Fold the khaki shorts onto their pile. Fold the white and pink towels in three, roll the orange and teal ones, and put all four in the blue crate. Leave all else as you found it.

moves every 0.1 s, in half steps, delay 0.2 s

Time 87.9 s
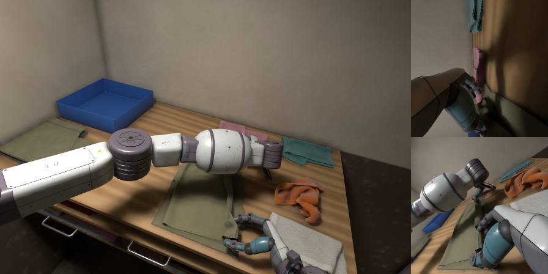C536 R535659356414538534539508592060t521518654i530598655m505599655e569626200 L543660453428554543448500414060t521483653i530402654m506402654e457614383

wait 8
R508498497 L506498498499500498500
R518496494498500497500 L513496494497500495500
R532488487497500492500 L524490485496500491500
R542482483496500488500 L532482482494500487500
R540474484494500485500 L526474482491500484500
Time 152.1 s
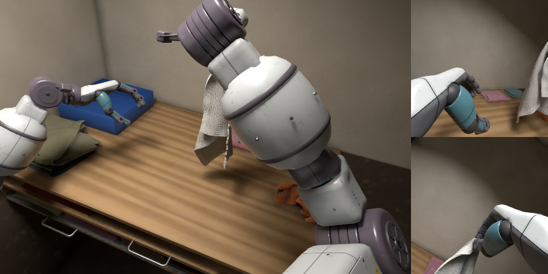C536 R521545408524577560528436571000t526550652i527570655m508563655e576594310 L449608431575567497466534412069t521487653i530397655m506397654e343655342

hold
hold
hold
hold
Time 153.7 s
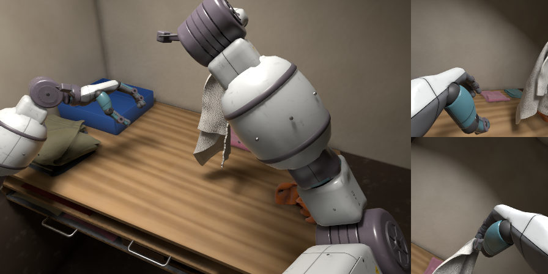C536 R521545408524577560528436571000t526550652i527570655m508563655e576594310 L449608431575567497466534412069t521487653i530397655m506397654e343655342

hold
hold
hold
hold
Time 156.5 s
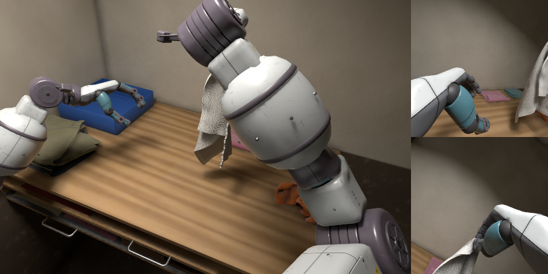C536 R521545408524577560528436571000t526550652i527570655m508563655e576594310 L449608431575567497466534412069t521487653i530397655m506397654e343655342

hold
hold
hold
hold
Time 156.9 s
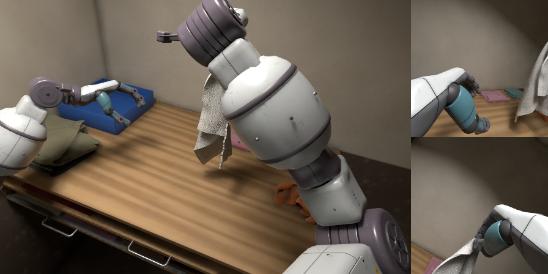C536 R521545408524577560528436571000t526550652i527570655m508563655e576594310 L449608431575567497466534412069t521487653i530397655m506397654e343655342

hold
R500502500500498500500
R500502500498496501500
R502504499497494500500
R502504499497492500500
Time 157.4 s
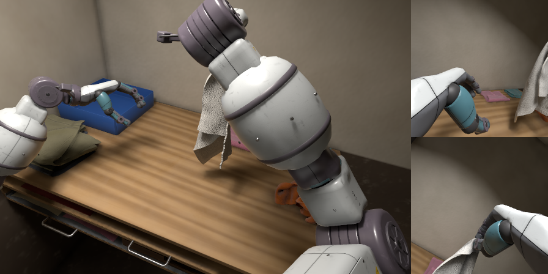C536 R521545408523577560527436572000t526550652i527570655m508563655e577595310 L449608431575567497466534412069t521487653i530397655m506397654e343655342

R503506500497490500500
R503508500496488501500
R503510500494486502500
R503510500493484500500
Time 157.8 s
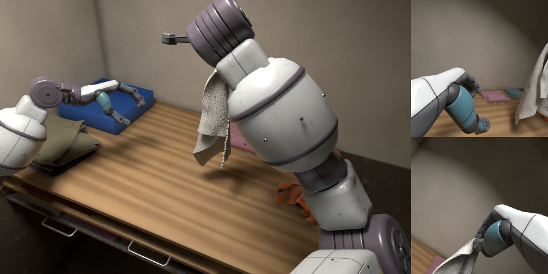C536 R521546408520578559523438575000t526550652i527570655m508563654e578595308 L449608431575567497466534412069t521487653i530397655m506397654e343655342

R502510499493484500500
R500510500494484502500
R500512500494482502500
R503512500494482499500
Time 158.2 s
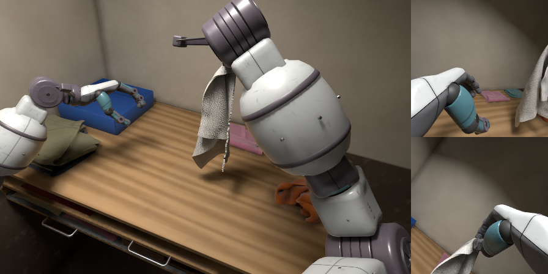C536 R521549408513581557514442580000t527550652i527570655m508563654e580596305 L449608431575567497466534412069t521487653i530397655m506397654e343655342

R503512500494484499500
R503510500494484502500
R501508502494484502500
R503510500493484500500
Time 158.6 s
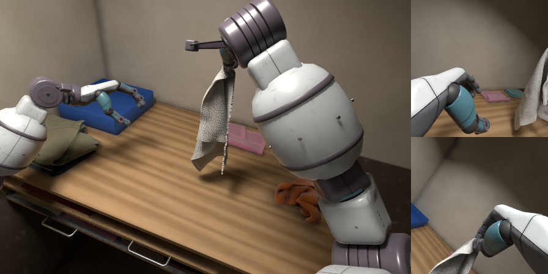C536 R521551408508583555505445583000t527550652i527570655m508562654e582598301 L449608431575567497466534412069t521487653i530397655m506397654e343655342

R503512500493484500500
R503512500494482502500e510496486
R501510502494482502500m499489494
R503510500493484500500
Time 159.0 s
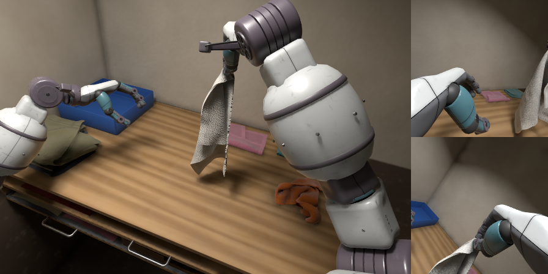C536 R521554408501586550494450586000t527550652i527570655m508562654e583598299 L449608431575567497466534412069t521487653i530397655m506397654e343655342

R501510502493484500500
R501510502493484500500t499531486
R501510502494484502500i502477490
R503510500494484502500
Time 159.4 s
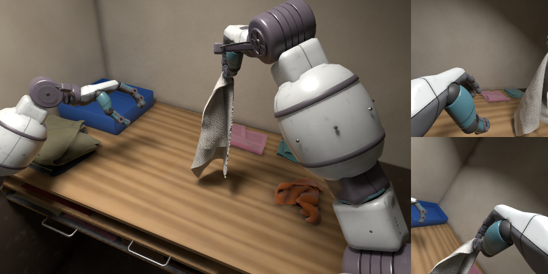C536 R521556408496589546485454587000t527550652i527570655m505558653e584597297 L449608431575567497466534412069t521487653i530397655m506397654e343655342

R503512500493484500500t499531485
R501510502493484500500
R501508502496484501500
R500508500496486501500
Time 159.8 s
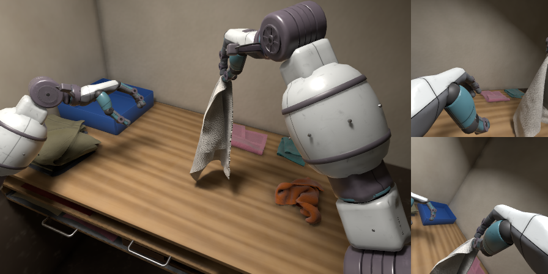C536 R521559408490591541475458587000t529550652i531571655m506554650e585598296 L449608431575567497466534412069t521487653i530397655m506397654e343655342

R500508500496490501500
R501506502496492501500
R501504502496492501500
hold
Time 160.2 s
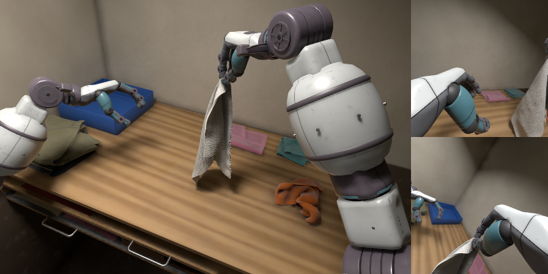C536 R521561408486592536466461586000t529550652i531571655m506554650e584598297 L449608431575567497466534412069t521487653i530397655m506397654e343655342

R500502500
hold
hold
hold
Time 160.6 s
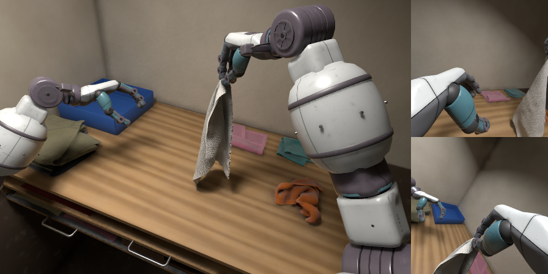C536 R521561409485593534463463585000t529550652i531571655m506554650e584598297 L449608431575567497466534412069t521487653i530397655m506397654e343655342

hold
hold
hold
hold
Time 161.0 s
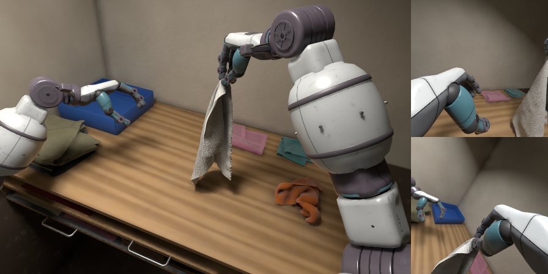C536 R521561409485593534463463585000t529550652i531571655m506554650e584598297 L449608431575567497466534412069t521487653i530397655m506397654e343655342

hold
hold
hold
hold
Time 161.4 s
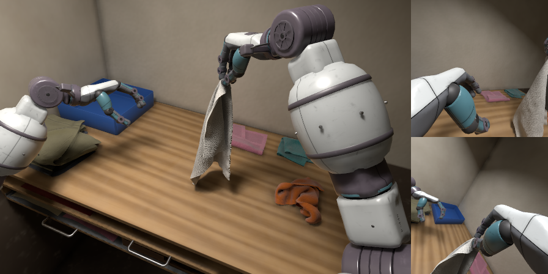C536 R521561409485593534463463585000t529550652i531571655m506554650e584598297 L449608431575567497466534412069t521487653i530397655m506397654e343655342

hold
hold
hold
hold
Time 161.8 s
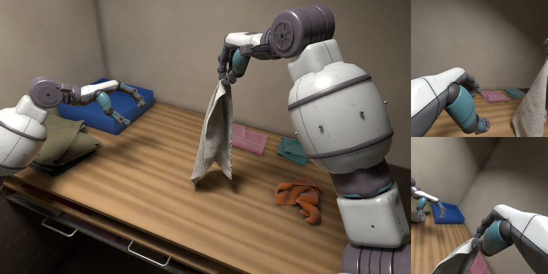C536 R521561409485593534463463585000t529550652i531571655m506554650e584598297 L449608431575567497466534412069t521487653i530397655m506397654e343655342

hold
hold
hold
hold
